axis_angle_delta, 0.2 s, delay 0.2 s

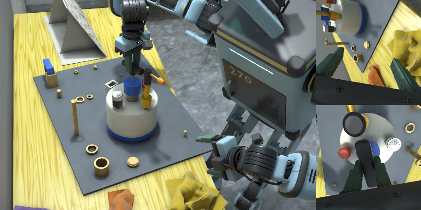R 406 -277 1096, 0 2 -100, 100 6 0, 22. L 459 106 1035, -7 -78 -62, 5 62 -79, 90. Base. Camera 1127 541 1911, -54 -52 -67, -73 68 6

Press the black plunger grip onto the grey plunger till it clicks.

right position: 0.0 0.0 -0.6; rotation: 0.59 -0.80 -0.12 0.1; gripper: 0.0
left position: 0.0 0.0 0.0
base: 0.0 0.0 0.0
